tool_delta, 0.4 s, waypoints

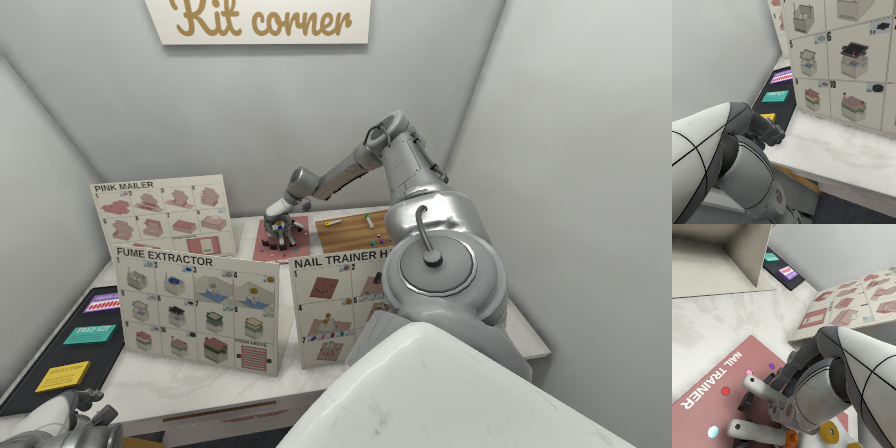R -210 588 608, -1 100 0, -97 -1 -24, 11, tips 16 36 134, 25 62 136, 7 63 135, -12 47 60. L -412 528 58, 0 100 0, 80 0 -61, 104, tips 9 10 133, 25 -112 135, 6 -113 135, -11 -113 131. Base. Head -53 41. Camera 660, 0 66 75, 100 0 0

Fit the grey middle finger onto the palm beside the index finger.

R500500506500500500489t499521492i499488495m499490495r500500500 L500500500 E501500
